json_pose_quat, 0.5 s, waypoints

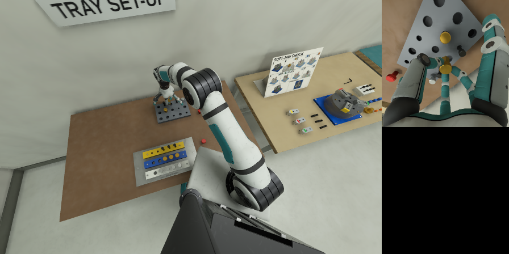R 482 530 106, 0 0 -100, 95 30 0, 22, tips 0 -18 146, 98 -32 140, 12 16 146, -11 16 146, -99 -32 140. Base. Head 18 66. Camera 0 209 875, 39 12 -91, 30 -95 0
{"arm": {"position": [0.482, 0.530, 0.106], "rotation": [0.000, -0.593, -0.805, -0.003], "gripper": 0.022, "thumb": [0.000, -0.018, 0.146], "index": [0.098, -0.032, 0.140], "middle": [0.012, 0.016, 0.146], "ring": [-0.011, 0.016, 0.146], "little": [-0.099, -0.032, 0.140]}, "base": [0.000, 0.000, 0.000], "head": [0.307, 1.147]}

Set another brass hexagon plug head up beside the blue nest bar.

{"arm": {"position": [0.366, 0.505, 0.128], "rotation": [0.002, -0.478, -0.878, -0.001], "gripper": 0.007, "thumb": [0.000, -0.001, 0.136], "index": [0.089, -0.029, 0.145], "middle": [0.002, 0.003, 0.137], "ring": [-0.002, 0.002, 0.137], "little": [-0.090, -0.029, 0.145]}}
